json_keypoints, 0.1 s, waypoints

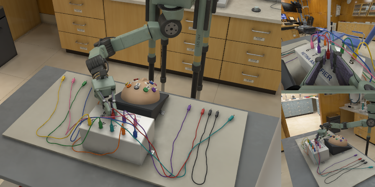R 903 -10 150, 75 63 -21, 65 -76 2, 11. Base. Camera 1649 409 896, -73 -30 -62, -37 93 -2
{"arm": {"points": [813.6, -85.1, 175.6, 893.4, 2.0, 149.7, 913.2, -21.3, 150.3]}, "base": [0.0, 0.0, 0.000]}

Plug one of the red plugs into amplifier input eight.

{"arm": {"points": [816.8, -82.4, 165.3, 898.9, 0.4, 135.2, 911.9, -14.8, 135.4]}}
